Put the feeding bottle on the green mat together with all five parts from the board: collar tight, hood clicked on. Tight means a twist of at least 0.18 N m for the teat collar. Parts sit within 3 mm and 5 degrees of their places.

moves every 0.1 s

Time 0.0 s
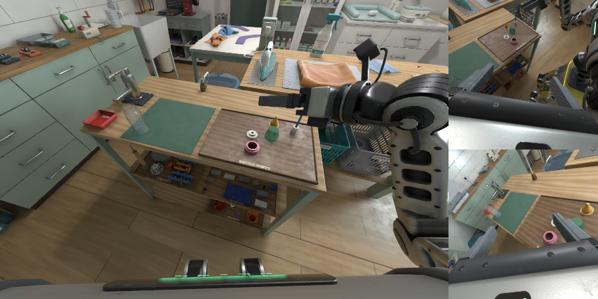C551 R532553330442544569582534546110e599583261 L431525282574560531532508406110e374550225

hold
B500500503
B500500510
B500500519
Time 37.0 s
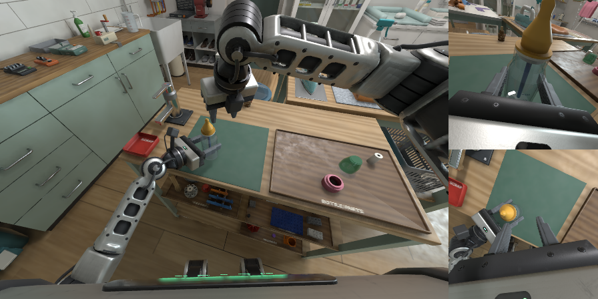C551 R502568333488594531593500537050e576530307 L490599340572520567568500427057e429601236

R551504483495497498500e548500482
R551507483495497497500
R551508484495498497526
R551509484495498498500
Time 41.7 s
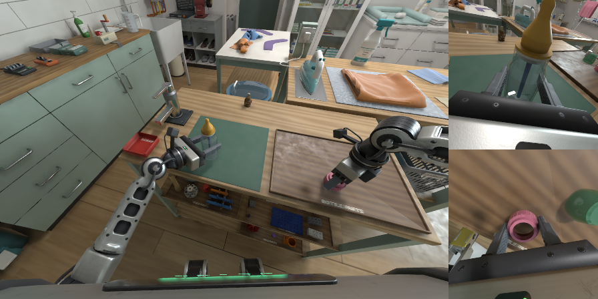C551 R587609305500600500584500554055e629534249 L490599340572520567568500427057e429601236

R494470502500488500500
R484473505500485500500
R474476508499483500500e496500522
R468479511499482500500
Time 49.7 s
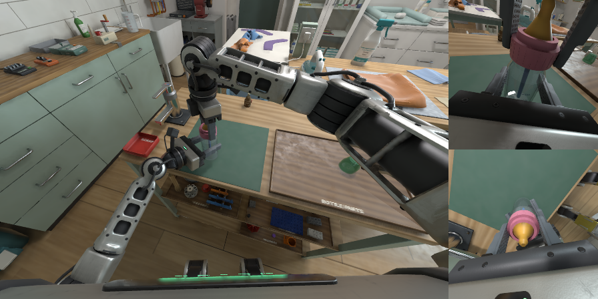C551 R487585336500600500535500406055e552541308 L490599340572520567568500427057e428601236

R500500500500548500500
R500500500500532500500
R500500500500515500514
R500500500500505500511
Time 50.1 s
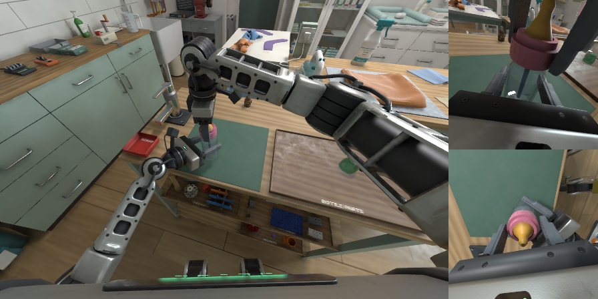C551 R487585336500600500495500400069e552542308 L490599340572520567568500427057e428601236

hold
R500500500
R500500500500496500500
R500500500500477500500
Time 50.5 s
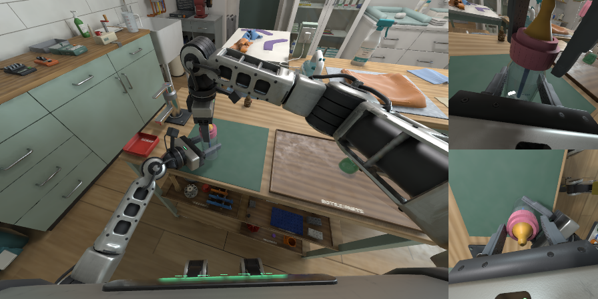C551 R487585336500600500502500400066e552542308 L490599340572520567568500427057e428601236

R500500501500457500500
R500500501500448500500
R500500500500447500500
R500500500500446500500
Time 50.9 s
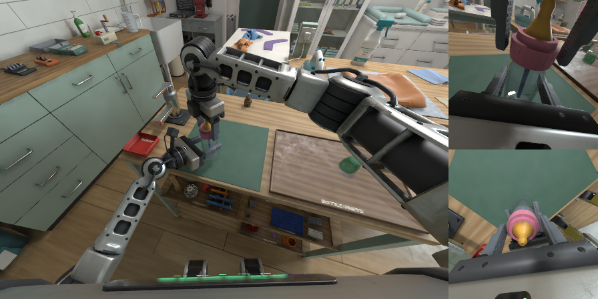C551 R487585336500600500572500430066e553540309 L490599340572520567568500427057e428601236

R500500500500446500500
R500500500500446500500
R500500501500446500500
R500500500500446500500
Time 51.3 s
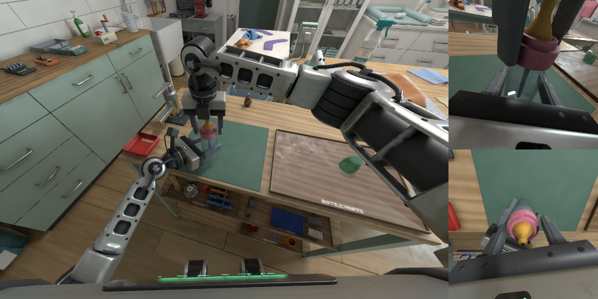C551 R487585336500600500600500506066e553538309 L490599340572520567568500427057e429601236

R500500500500447500500
R500500500500447500500
R500500500500446500500
R500500500500446500500e500501500
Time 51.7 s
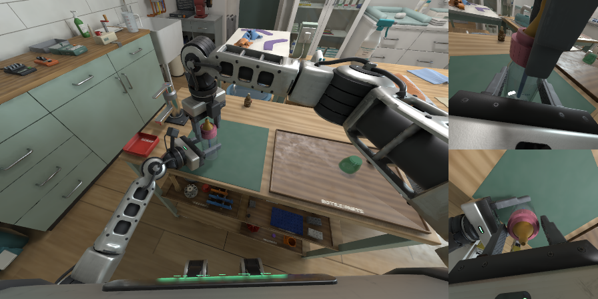C551 R487585336500600500564500577066e553536309 L490599340572520567568500427057e429601236

R500500501500446500500
R499501500500446500500
R499500500500446500500
R500500500500447500500
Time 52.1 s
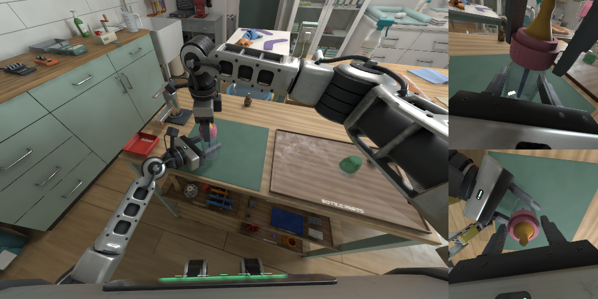C551 R487585336500600500486500599066e553535309 L490598340572520567568500427057e429601236

R500500500500450500460
R500500500500467500460
R500500500499485500460
R500500500499495500490
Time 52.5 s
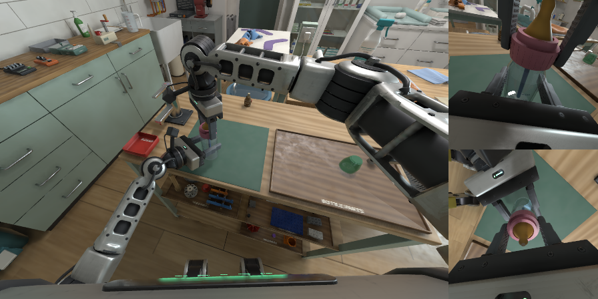C551 R487585337500600500447500585055e553534309 L490598340572521567568500427057e429601236

R500500500500500500490
R500500500500501500490
hold
hold
hold
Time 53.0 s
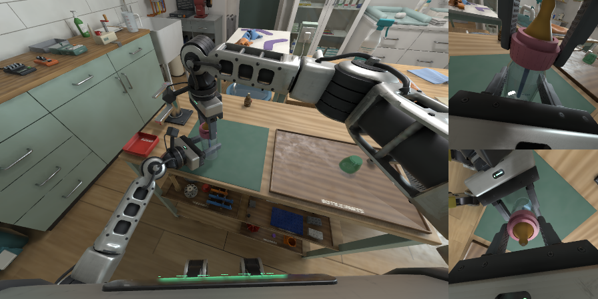C551 R487585337500600500448500585055e553534309 L490598340572521567568500427057e429601236

R500500500500523500504
R500500500500545500500
R500500500500553500500
R500500500500554500500
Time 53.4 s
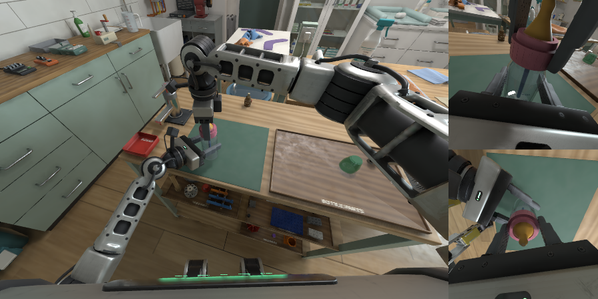C551 R487585336500600500510500600056e553535309 L491598340572521567568500427057e429601236

R500500500500553500500
R500500500500553500500
R500500500500554500500
R500500500500554500500
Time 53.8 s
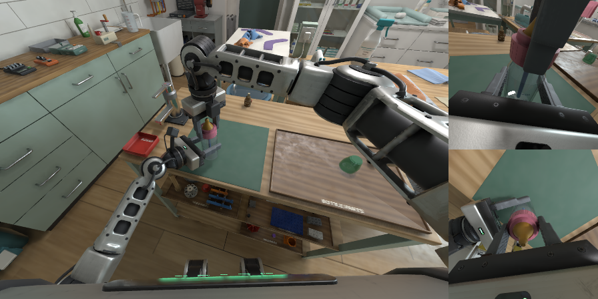C551 R487585336500600500579500561056e553536309 L491598340572521567568500427057e429601236

R500500500500554500500e499507499
R500500500500554500500
R500500500500553500500
R500500500500553500500
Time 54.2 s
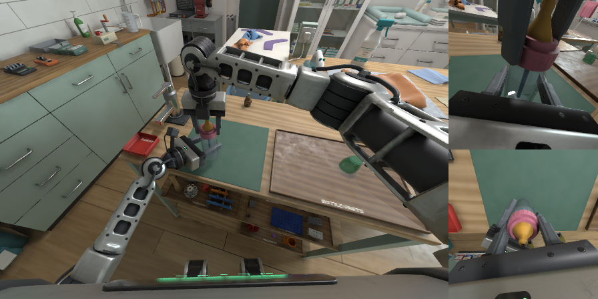C551 R487585336500600500599500484056e553538309 L490599340572520567568500427057e428601236

R500500500500554500500
R500500500500554500500
R500500500500554500500
R500500500500554500500
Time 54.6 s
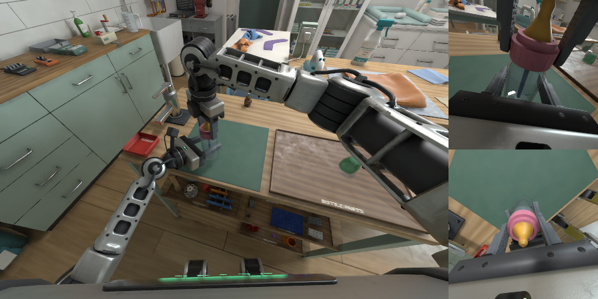C551 R487585336500600500555500416056e552540308 L490598340572520567568500427057e428601236

R500500500500553500500
R500500500500550500500
R500500500500534500500
R500500500500515500515
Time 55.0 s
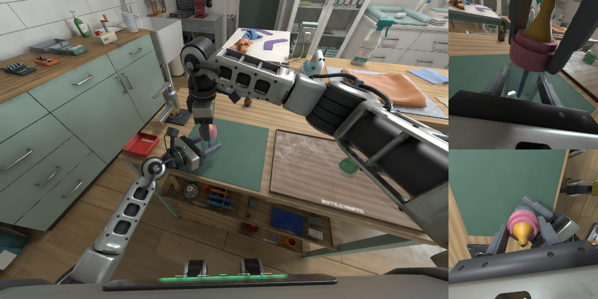C551 R487586336500600500497500400056e552542308 L490598340572520567568500427057e428601236

R500500500500505500510
hold
hold
hold
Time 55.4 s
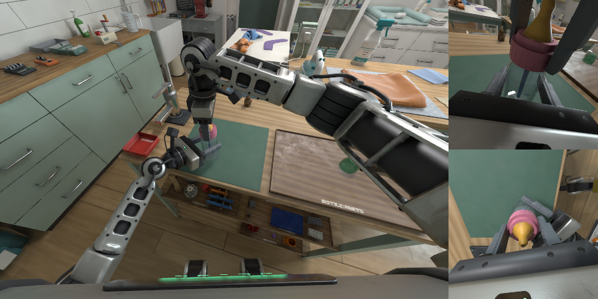C551 R487586336500600500494500400060e552542308 L490598340572520567568500427057e428601236

hold
R500500500500496500500
R500500500500477500500
R500500500500457500500
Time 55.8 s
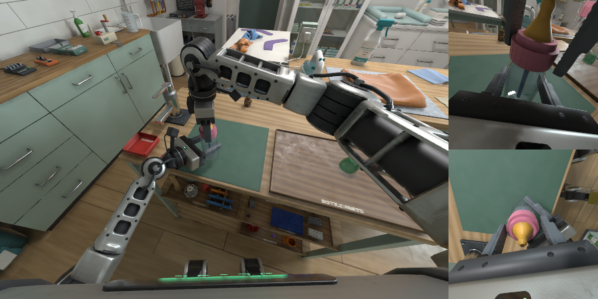C551 R487585336500600500519500402066e552542308 L490599340572521567568500427057e429601236

R500500501500449500500
R500500500500447500500
R501500500500447500500
R500500500500447500500
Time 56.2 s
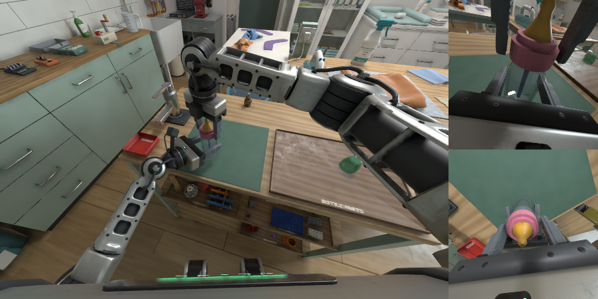C551 R487585336500600500584500446066e553539309 L490599340572521567568500427057e429601236

R500500501500447500500
R500501500500447500500
R500501500500447500500
R499500500500447500500
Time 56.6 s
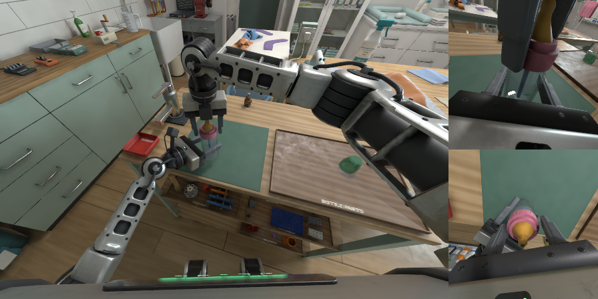C551 R487586336500600500597500524066e553537309 L490599340572521567568500427057e429601236

R500500500500447500500
R500500500500447501500e502500500
R500500500500447501500
R500500500500447500500
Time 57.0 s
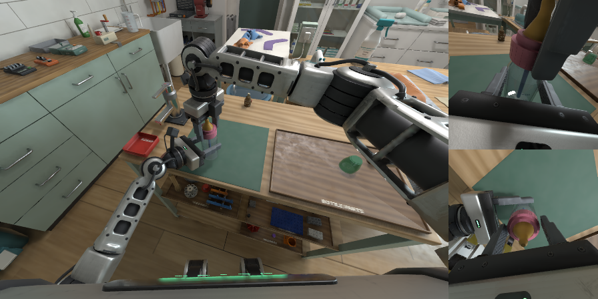C551 R487586336500600500549500587066e554536309 L490598340572521567568500427057e429601236

R500500500500447500500
R500500500500447500500
R500500501500447500500
R500500501500450500500
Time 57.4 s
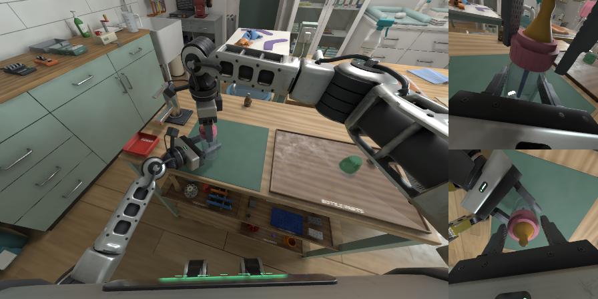C551 R487585336500600500471500596066e553535309 L490598340572521567568500427057e429601236

R500500500500469500500
hold
R500500500500499500500
R500500500500500500493
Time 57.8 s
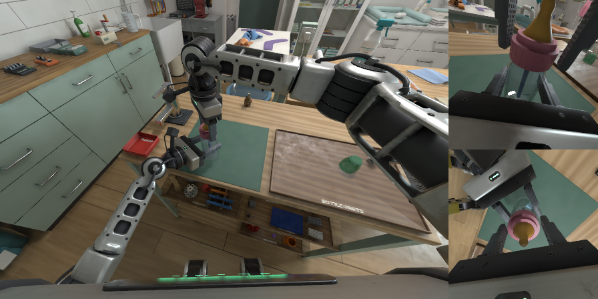C551 R487585336500600500454500589065e553534309 L490598340572521567568500427057e429601236

hold
R500500500500500500493
hold
R500500500500504500500
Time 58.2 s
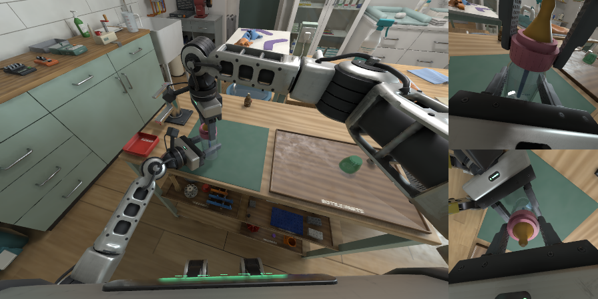C551 R487585336500600500455500589056e554534309 L491598340572520567568500427057e428601236

R500501500500523500500
R500501500500544500493
R500501500500553500504
R500501500500554500500
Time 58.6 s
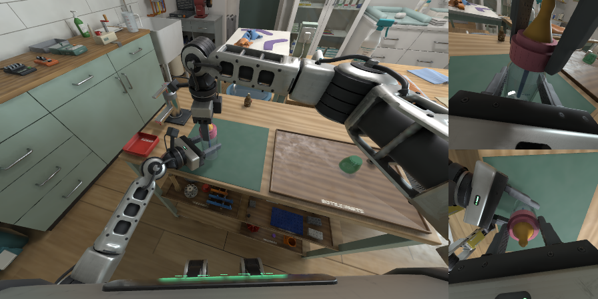C551 R487585336500600500519500598056e554535309 L491598340572520567568500427057e429601236

R500501500500554500500
R500501500500554500500e500507499
R500501500500555500500
R500501500499555500500
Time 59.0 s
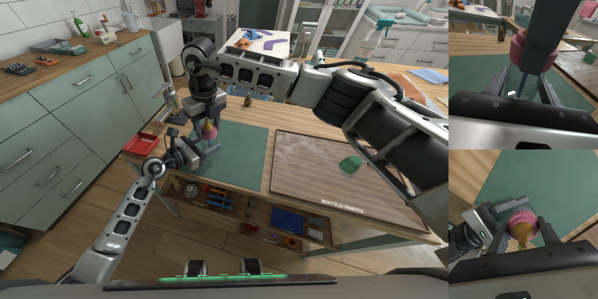C551 R487586336500600500585500552056e553537309 L491598340572520567568500427057e429601236

R500501500499554500500
R500501500500554500500
R500501500500555500500
R500501500500555500500
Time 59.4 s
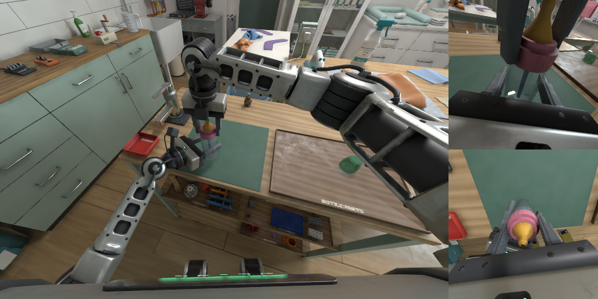C551 R487586337500600500596500472056e553539309 L490598340572521567568500427057e429601236

R500501500500554500500
R500501500499553500500
R500501500499550500500
R500501500500544500500
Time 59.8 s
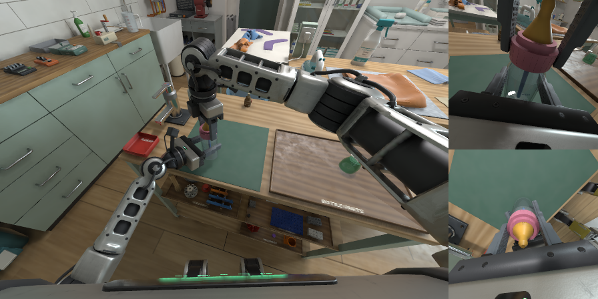C551 R487586337500600500548500413056e553540308 L490598340572521567568500427057e428601236

R500501500500532500500
R500501500500520500500
R500500500500510500500
hold
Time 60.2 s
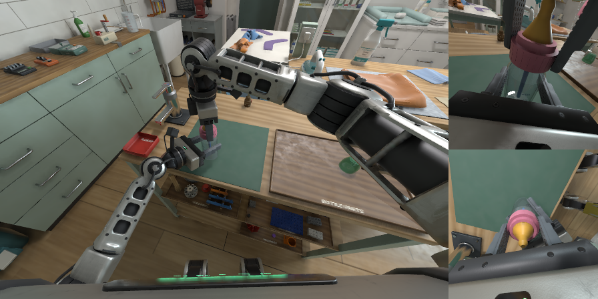C551 R487586336500600501525501403056e552541308 L491598340572520566568500426057e428601236

hold
R500501500499501500515
hold
R500500500500500500500
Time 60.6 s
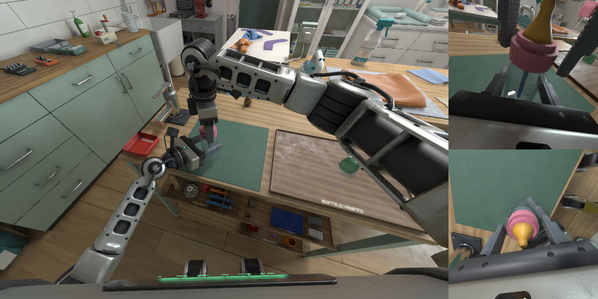C551 R487586336500600500524500403071e552541308 L491598340572521567568500427057e428601236

hold
R500498501
R500489501
R500478500501498499500
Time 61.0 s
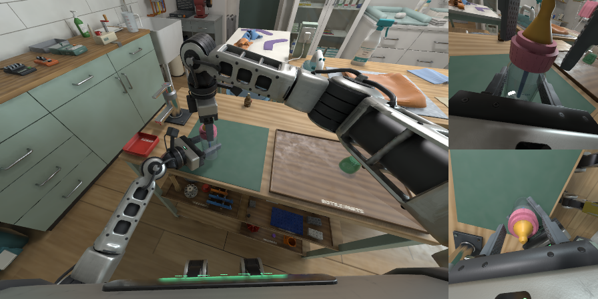C551 R487583337500600500525500403071e552540308 L490598340572521567568500427057e428601236

R503473499501496498500
R508473499501495498500e507479502
R523481497502493497500e523473502
R538490493503492496500e538479500
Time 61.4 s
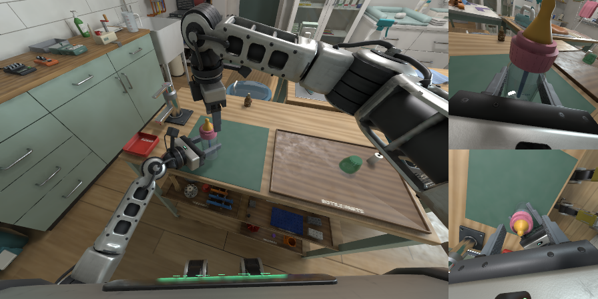C551 R494573335504600504534502406071e557531309 L491599340572520567568500427057e429601236

R548497491503492496500e548485495
R552502490502491496500e551490491
R554505490502491496500
R554506490502491496503
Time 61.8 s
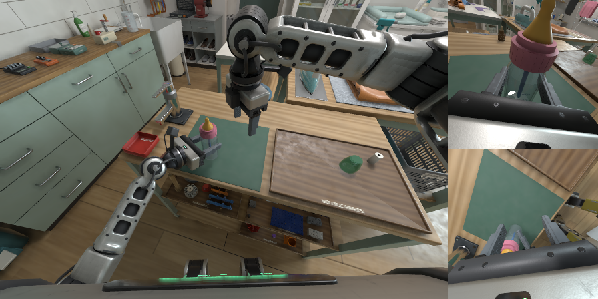C551 R517573331509599509546504411071e578526306 L490598340572521567568500427057e429601236

R553507490502492496500
R553508490502492496500
R553508490502492496500
R552508490502492496500
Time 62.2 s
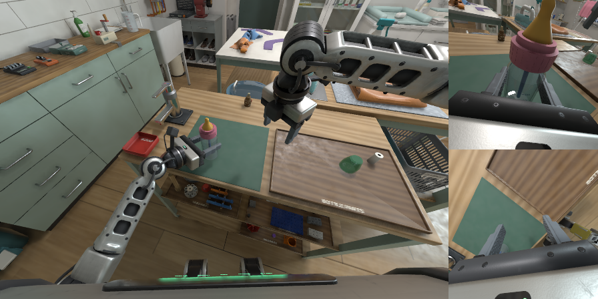C551 R541576327513598514557505418074e599528296 L490598340572521567568500427057e428601236

R552509490502492496500
R552509490502492496500
R552509490502492496500
R551509491502492496500
